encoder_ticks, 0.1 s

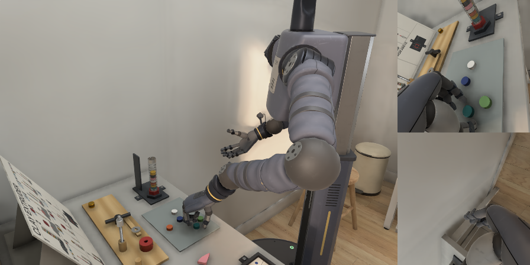R joints -60 19 -12 127 -69 -15 -124, 272 -201 96, 94 32 11, 20 -25 -95, 96, tips 15 -12 123, 21 106 124, 4 106 125, -13 107 122, -28 104 102. L joints 24 73 -78 123 -2 -45 80, 357 276 22, 0 0 -100, -99 17 0, 18, tips 15 -23 125, 15 -70 125, 6 -43 74, -10 -41 66, -22 -39 60. Torso joints 727. Base. Camera 279 1027 638, 9 -92 -38, -100 -10 0
1371,2267,1914,3498,1263,1877,634,96,15,-12,123,21,106,124,4,106,125,-13,107,122,-28,104,102,2325,2874,1155,3452,2029,1541,2957,18,15,-23,125,15,-70,125,6,-43,74,-10,-41,66,-22,-39,60,727,0,0,2048

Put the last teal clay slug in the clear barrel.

1371,2267,1914,3498,1263,1877,634,96,15,-12,123,21,106,124,4,106,125,-13,107,122,-28,104,102,2325,2874,1155,3452,2029,1541,2957,10,15,-29,125,15,-65,125,6,-43,73,-10,-41,66,-21,-39,60,727,0,0,2048
